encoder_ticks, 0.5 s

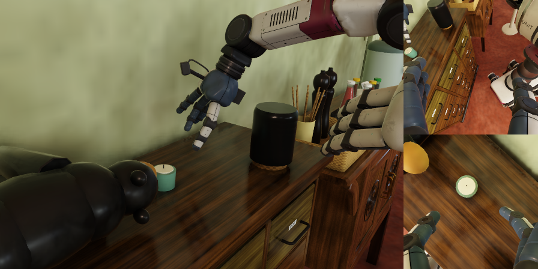R joints 138 -12 -52 92 68 -60 20, 590 -427 122, 46 3 -89, 6 -100 0, 93, tips 0 -58 145, 23 103 129, 0 53 147, -23 99 133. L joints 142 33 58 93 -1 -69 0, 418 20 260, -27 -73 -63, -83 51 -23, 126, tips 0 76 145, 23 -74 147, 0 -74 147, -23 -74 147. Torso joints 328. Camera 693 370 420, -14 -93 -35, -99 13 4
3623,1910,1453,3096,2819,1365,2277,93,0,-58,145,23,103,129,0,53,147,-23,99,133,3660,2426,2707,3109,2032,1262,2053,126,0,76,145,23,-74,147,0,-74,147,-23,-74,147,328

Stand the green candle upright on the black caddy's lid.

3591,1911,1472,3064,2838,1385,2294,88,0,-54,145,23,102,129,0,53,147,-23,100,131,3659,2426,2707,3108,2032,1261,2053,126,0,76,145,23,-74,147,0,-74,147,-23,-74,147,328
